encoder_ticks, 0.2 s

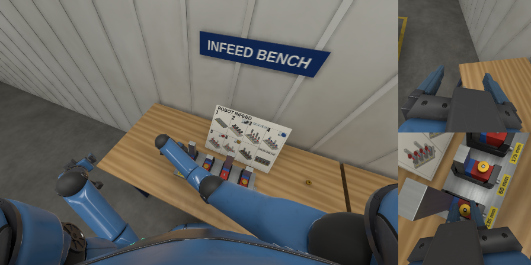R joints -42 35 55 -25 -107 122, 500 47 87, 5 -50 -87, -99 -11 1, 27. L joints 43 -10 138 0 -75 4, 392 507 265, 59 55 -60, 71 -70 5, 94. Torso joints 783. Base. Camera 104 -2 851, 61 -2 -79, -3 -100 0
1565,2442,2673,1765,831,3438,27,2537,1937,3613,2046,1200,2091,94,783,0,0,2048

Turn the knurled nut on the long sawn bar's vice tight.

1584,2497,2575,1812,820,3580,42,2538,1938,3613,2048,1199,2091,94,782,0,0,2048
